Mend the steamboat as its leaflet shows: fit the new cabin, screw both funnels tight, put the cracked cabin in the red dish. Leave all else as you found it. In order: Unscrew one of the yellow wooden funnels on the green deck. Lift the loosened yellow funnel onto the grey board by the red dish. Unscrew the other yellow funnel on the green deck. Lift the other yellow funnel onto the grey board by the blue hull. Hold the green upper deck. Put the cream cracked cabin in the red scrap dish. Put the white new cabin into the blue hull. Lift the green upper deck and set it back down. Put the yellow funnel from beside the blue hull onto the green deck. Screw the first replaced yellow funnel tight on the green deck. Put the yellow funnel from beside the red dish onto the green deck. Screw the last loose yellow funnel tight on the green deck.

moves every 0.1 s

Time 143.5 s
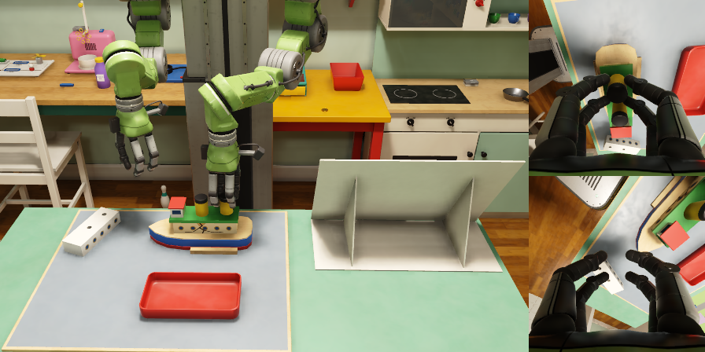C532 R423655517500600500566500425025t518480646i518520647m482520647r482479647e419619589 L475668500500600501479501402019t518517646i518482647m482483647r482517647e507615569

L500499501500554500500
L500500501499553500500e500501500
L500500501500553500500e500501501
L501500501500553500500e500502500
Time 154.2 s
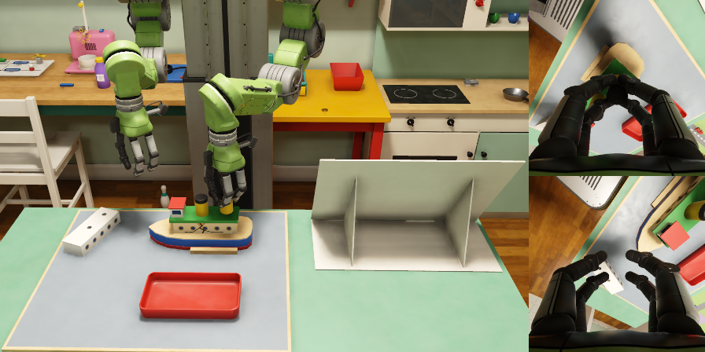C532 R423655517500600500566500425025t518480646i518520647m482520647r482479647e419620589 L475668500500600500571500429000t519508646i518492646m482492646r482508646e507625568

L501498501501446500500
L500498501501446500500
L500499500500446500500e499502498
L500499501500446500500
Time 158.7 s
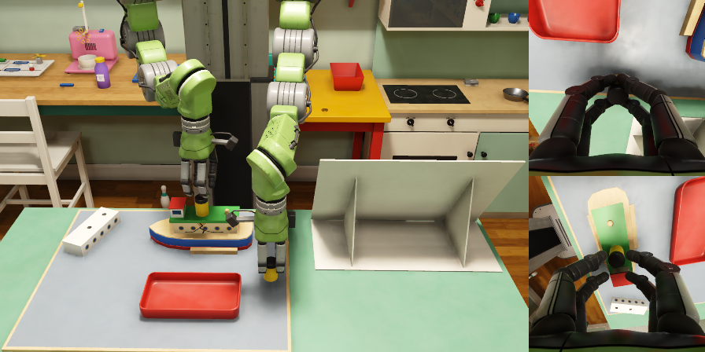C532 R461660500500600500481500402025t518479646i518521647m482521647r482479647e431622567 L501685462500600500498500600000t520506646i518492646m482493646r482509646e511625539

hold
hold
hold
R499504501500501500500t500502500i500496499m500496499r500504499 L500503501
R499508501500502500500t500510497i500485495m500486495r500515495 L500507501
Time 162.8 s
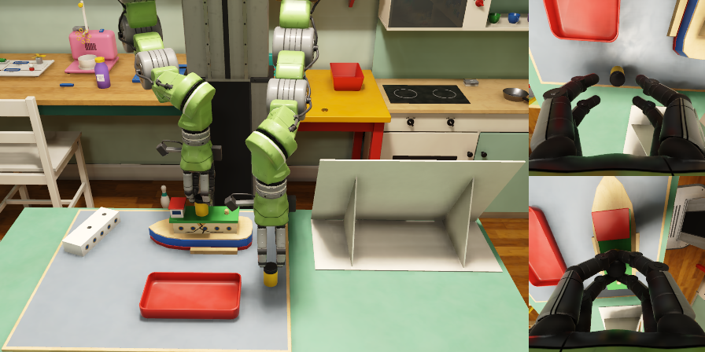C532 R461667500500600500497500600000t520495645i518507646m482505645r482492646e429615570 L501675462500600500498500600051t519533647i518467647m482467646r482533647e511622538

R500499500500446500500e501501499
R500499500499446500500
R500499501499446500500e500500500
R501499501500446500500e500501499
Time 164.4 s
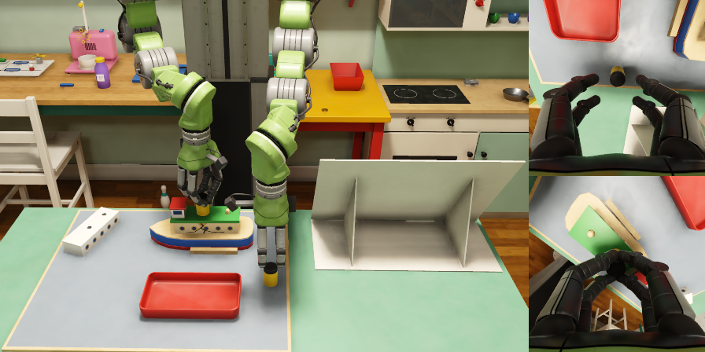C532 R461667500500600499432499427000t520495645i518507646m482504645r482493646e429614570 L501675462500600500498500600051t519533647i518467647m482466646r482533647e511622538

R500499502500505500500t499507496i500484492m500487493r500516492
R500499502500509500500t499496500i500498498m500501499r500502498
R500499502500514500500t499489501i500509500m500511501r500492500
R500499502500523499500t499488502i500511501m500512501r500490501
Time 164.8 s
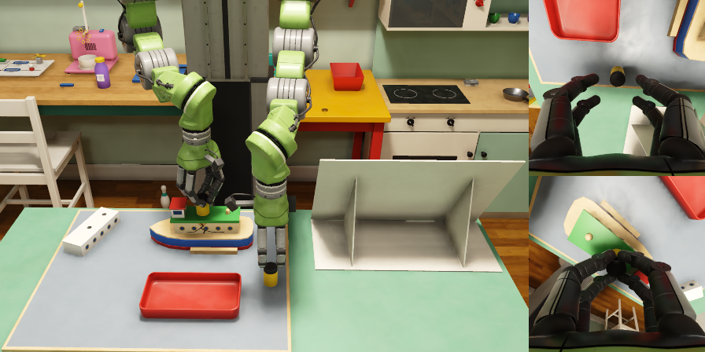C532 R461667500500600499421499439007t520488645i518511646m482510646r482489645e429615570 L501675462500600500498500600051t519533647i518467647m482466646r482533647e511622538

R500499501500533499500t498489502i500511501m500513501r500489501
R499500501500544500500t499496501i500506501m500507501
R499500501500552500500t499500500i500501500m500502500r500498500
R500499501500556500500m500499500r500501500
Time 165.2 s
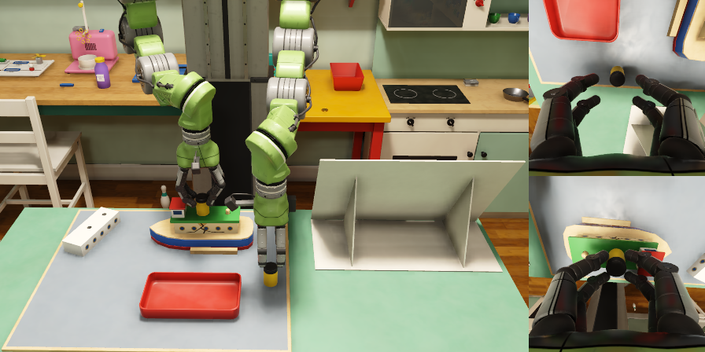C532 R461667500500600499400500501020t518482647i518518647m482519646r482481646e429618570 L501675462500600500498500600051t519533647i518467647m482466646r482533647e511622538

R500499501500557500500t500501500i500498500m500498500
R500500501500557500500
R500500501500557500500i500499500
R500500501500557500500
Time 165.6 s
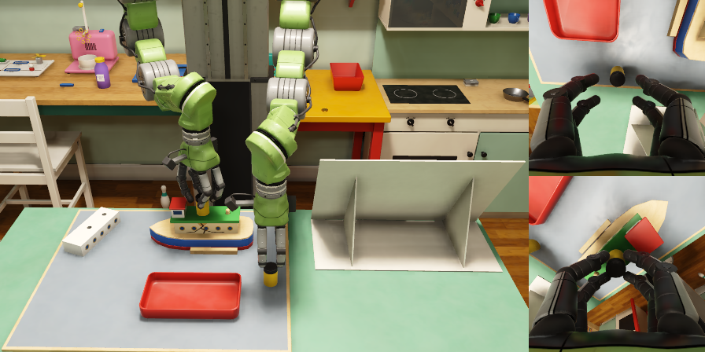C532 R461667500500600500433500575018t518483647i518517647m482517646r482483646e430622569 L501675462500600500498500600051t519533647i518467647m482466646r482533647e511622538

R500499501500557500500
R500500501500556500500
R500500501500557500500
R500500501500557500500
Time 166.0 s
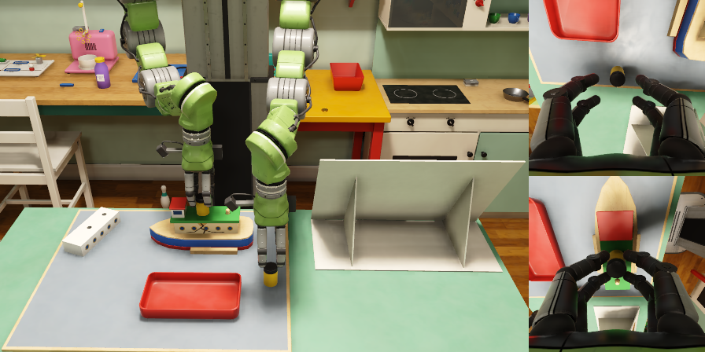C532 R461667500500600500511500599018t518483647i518517647m482517646r482483646e430626568 L501675462500600500498500600051t519533647i518467647m482466646r482533647e511622538

R500499501500557500500e501505496
R500499501500556499500e501501498
R500500501500556500500
R500500501500557500500e500501498
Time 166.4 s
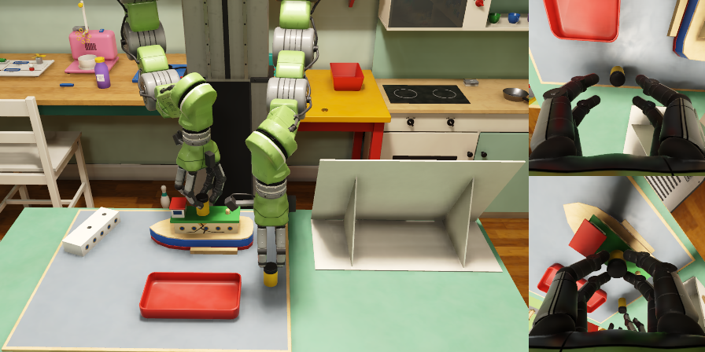C532 R461667500500600500580500560018t518483647i518517647m482517646r482483646e430628567 L501675462500600500498500600051t519533647i518467647m482466646r482533647e511622538

R500500501500557500500e500499498
R500500501500557500500e500498499
R500500501500557500500e500500498
R500499501499557500500e500501498
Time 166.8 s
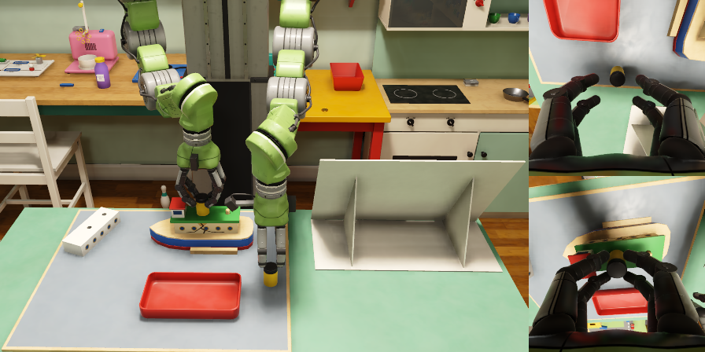C532 R461668500500600500598500481018t518483647i518517647m482517646r482483646e430628567 L501675462500600500498500600051t519533647i518467647m482466646r482533647e511621538

R500499501499556500500e500500499
R500499501500557499500
R500500501500553499500e500500499 Le500500499
R500500501500533500500
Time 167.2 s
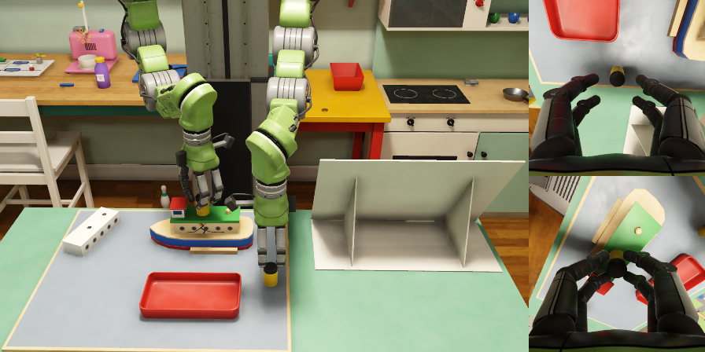C532 R462668500500600500557500418018t518483647i518517647m482517646r482483646e430628567 L501675462500600500498500600051t519533647i518467647m482466646r482533647e511622538

R500500501500513500500 L500499501
hold
R499499501
Rt500503500i500497500m500498500r500502500
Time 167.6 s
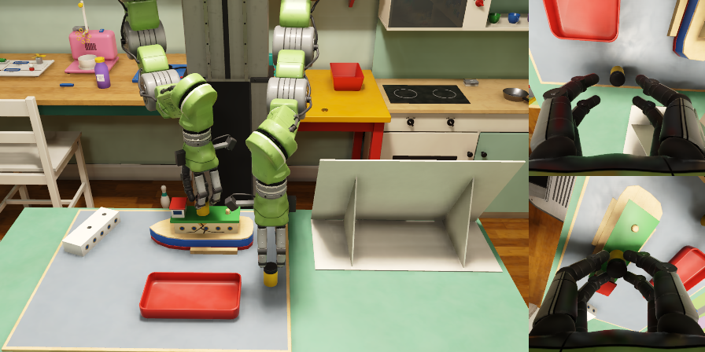C532 R461668500500600500553500415018t518483647i518517647m482517646r482483646e430628567 L501675462500600500498500600051t519533647i518467647m482466646r482533647e511622538

Rt500505500i500495500m500495500r500504500
R500499501500499500500t500505500i500495500r500504500
Rt500505500i500495500m500495500r500504500
R500500501500499500500t500505500i500495500m500495500r500504500
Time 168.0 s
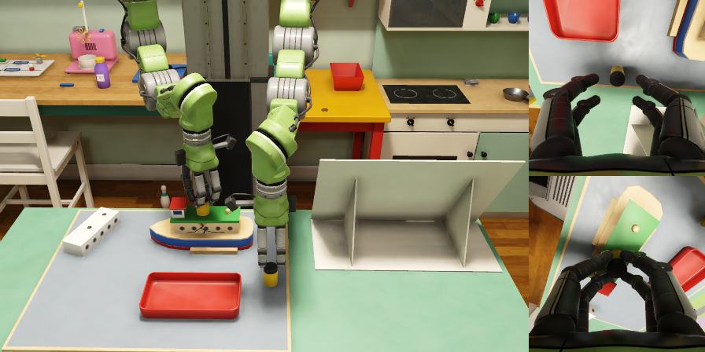C532 R462667500500600500553500415007t518489647i518512647m482512647r482487646e430628567 L501675462500600500498500600051t519533647i518467647m482466646r482533647e511622538

Rt500501500i500495500m500499500r500504500
R500499501500499500500t500503499i500496499m500496499r500503499
R500499501500498500500t500508496i500489494m500488494r500511495
R500500501500495500500t500514493i500482490m500480490r500518491
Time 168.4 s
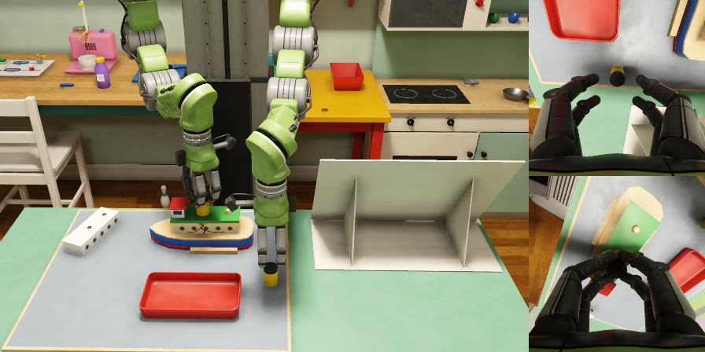C532 R462668500500600500556500417000t519492646i518507646m482510646r482489646e431628567 L501675462500600500498500600051t519533647i518467647m482466646r482533647e511622538

R499499501499487500500t500514493i500480489m500479489r500520490
R499499501499477500500t499509495i500486493m500483492r500516492
R499498502500464500500t499507496i500488494m500487494r500512494
R500498502500453500500t499507497i500488495m500489495r500512495
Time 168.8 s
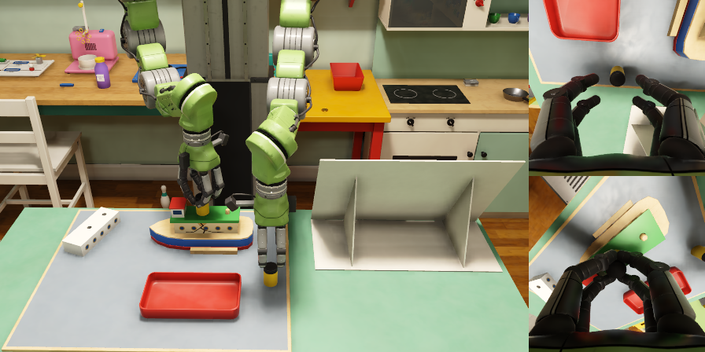C532 R461668500500600500584500446000t520494645i518507645m482507645r482491645e430627568 L501675462500600500498500600051t519533647i518467647m482466646r482533647e511622538

R500499501500448500500i500487494m500487494r500513495
R500498501500447500500t499509496i500485493m500485493r500515493
R499498501500447500500t499511495i500483492m500483492r500517492
R499499501500447500500i500481491m500482491r500518491
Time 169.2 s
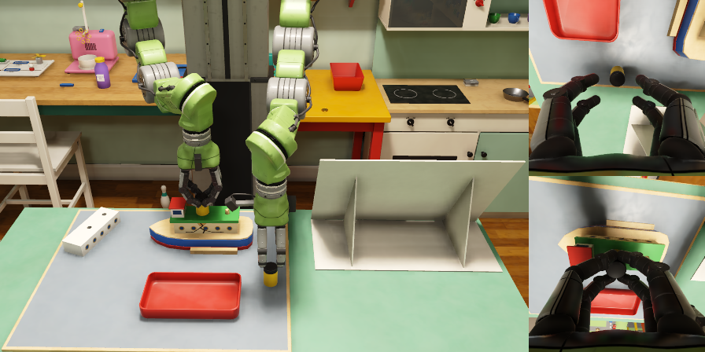C532 R461668500500600500598500520000t520495645i518507645m482506645r482491645e430624568 L501675462500600500498500600051t519533647i518467647m482466646r482533647e511622538

R499499501499447500500t499511495r500518491
R499499501499447500500
R499499501500447501500
R499499500500447501500
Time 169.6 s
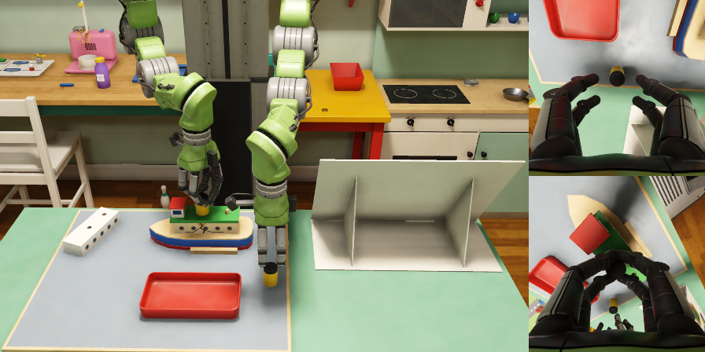C532 R461667500500600500556500583000t520495645i518507645m482506645r482491645e430620569 L501675462500600500498500600051t519533647i518467647m482466646r482533647e511622538

R499499500500447500500
R499499500500447500500
R500499501499447500500
R500499501499447500500
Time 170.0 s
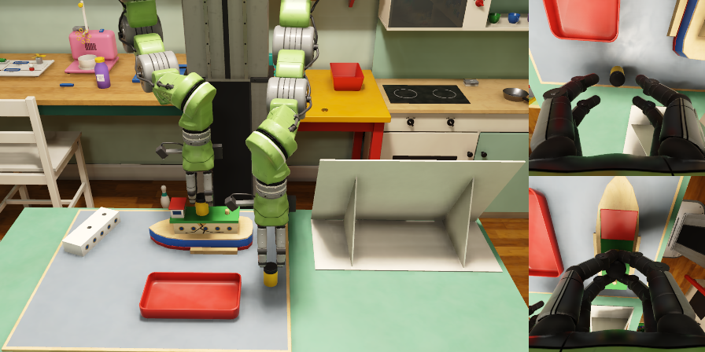C532 R461667500500600500482500598000t520495645i518507645m482506645r482491645e429617570 L501675462500600500498500600051t519533647i518467647m482466646r482533647e511622538

R500499501500447500500
R500499500500447500500e500497499
R500499500500447500500t498511494i500480490m500483491r500518491
R501498501500447500500e500500499
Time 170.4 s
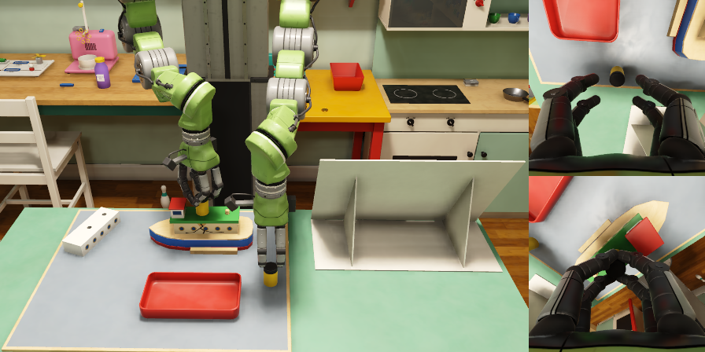C532 R461667500500600500418500557000t520496645i518507646m482505645r482492645e429615570 L501675462500600500498500600051t519533647i518467647m482466646r482533647e511622538

R501499501500447500500
R501499501500447500500e500500499
R500499501500446500500e500502498
R500499502500446500500 Le500497499
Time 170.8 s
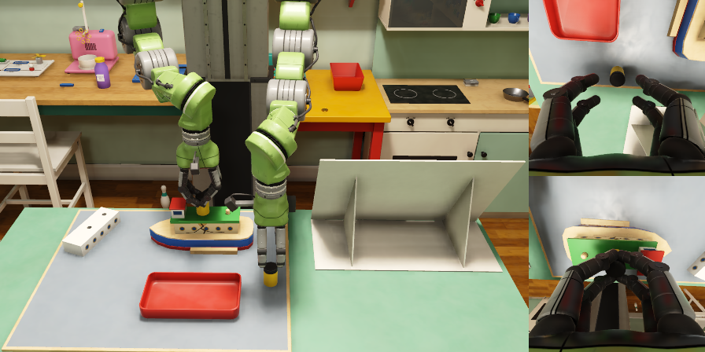C532 R461667500500600500401500483000t520496645i518507645m482504645r482492645e429615570 L501675462500600500498500600051t519533647i518467647m482466646r482533647e511623538

R500499502500447500500e500499499
R501499502500451500500
R500499502500468500500e501503498 Le500501499
hold
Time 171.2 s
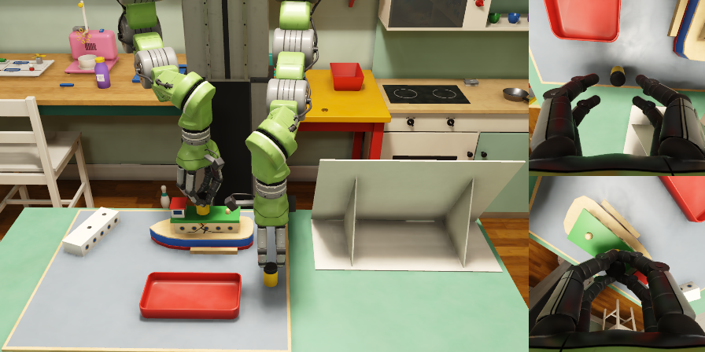C532 R461667500500600499427499432000t520496645i518507645m482504645r482492645e429614570 L501675462500600500498500600051t519533647i518467647m482466646r482533647e511622538

hold
hold
R500499502500502500500
R500499502500504500500t499505497i500487494m500491495r500512495
R500499502500508500500t499495500i500500499m500503500r500500499
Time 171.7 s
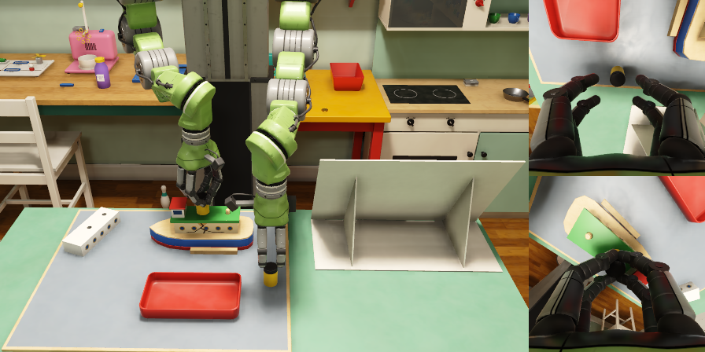C532 R461667500500600499425499434000t520495645i518507646m482504645r482492645e429615570 L501675462500600500498500600051t519533647i518467647m482466646r482533647e511622538

R501499502500514500500t499489502i500509501m500511502r500492502
R501499502500524500500t499488502i500510501m500512502r500490502
R500499501500533500500t498489502i500510501m500512502r500490502
R500500501500542499500t498495501m500507501
